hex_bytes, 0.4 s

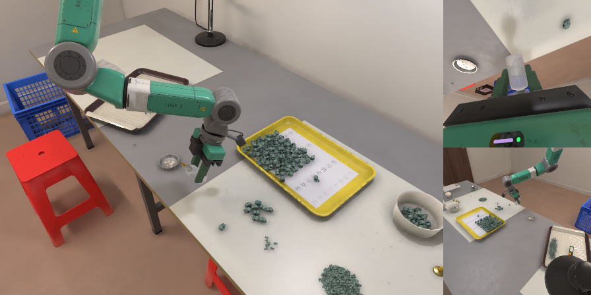R -81 673 597, -37 91 -19, 43 -1 -90, 33. Camera 777, -1 69 72, 100 1 0

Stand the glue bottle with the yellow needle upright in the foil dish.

79D3F884E53D46C401B4A
